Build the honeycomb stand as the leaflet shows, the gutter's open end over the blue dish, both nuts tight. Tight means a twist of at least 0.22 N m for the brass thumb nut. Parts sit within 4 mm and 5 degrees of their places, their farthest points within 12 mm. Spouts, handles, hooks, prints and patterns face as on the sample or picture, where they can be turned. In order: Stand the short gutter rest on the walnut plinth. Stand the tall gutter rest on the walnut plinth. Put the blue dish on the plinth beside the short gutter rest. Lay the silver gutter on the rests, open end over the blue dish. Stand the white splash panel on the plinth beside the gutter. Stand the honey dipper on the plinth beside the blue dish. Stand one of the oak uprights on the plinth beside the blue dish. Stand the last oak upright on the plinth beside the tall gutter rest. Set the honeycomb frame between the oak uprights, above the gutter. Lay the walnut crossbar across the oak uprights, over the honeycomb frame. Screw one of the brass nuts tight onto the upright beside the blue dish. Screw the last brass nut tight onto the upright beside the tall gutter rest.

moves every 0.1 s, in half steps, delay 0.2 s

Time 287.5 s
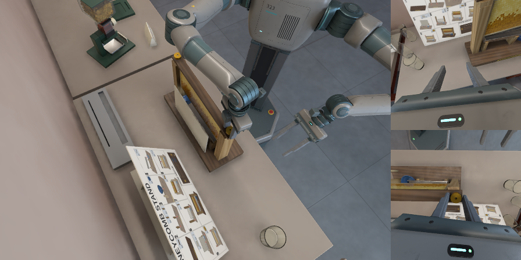C565 R534713350500600501555501417041e488653421 L588737343438572469460504591066e713675371

R499498503499364498484
R497500503500402500500
R498500505500446500500
hold
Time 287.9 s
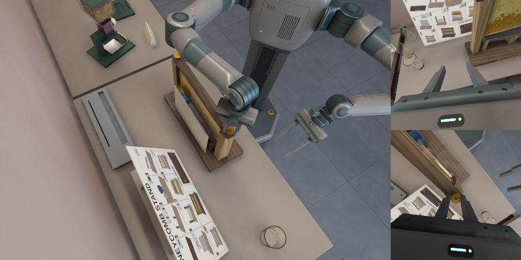C565 R534713350500600500597500475032e487655421 L588737343438572469460504591066e713675371

R498500505500494500492
hold
hold
R499500503500548500500
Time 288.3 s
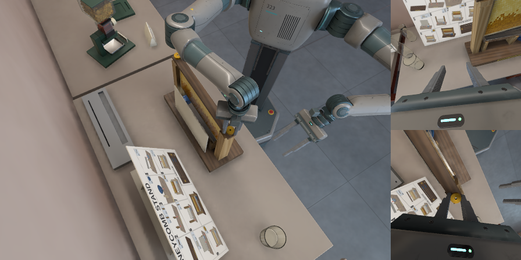C565 R534713350500600500599500484031e487656421 L588737343438572469460504591066e713675371

R499500503500594500500
R499500503500630500500
R499500503500644500500
R499498503501650502500e510482499
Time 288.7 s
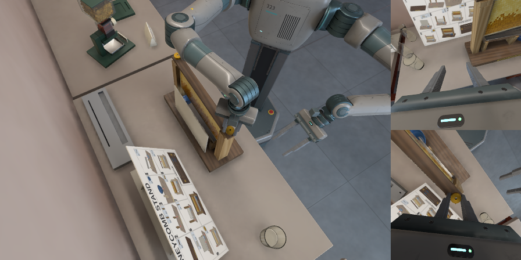C565 R534713350500600500586500449031e487655421 L588737343438572469460504591066e713675371

R499498503501652502500
R499498503501652502500
R499498503501652502500
R498498505501652502500
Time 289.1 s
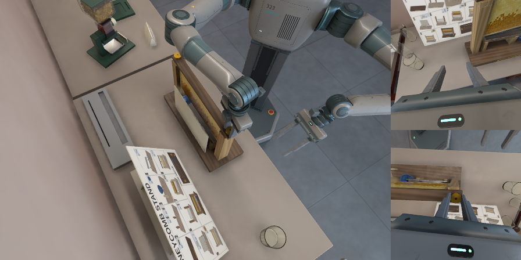C565 R534713350500600500520500402031e488652422 L588737343438572469460504591066e713675371

R497498503501650502500e509480501
R497498503501650502500
R499498503501650502500
R499498503501652502500
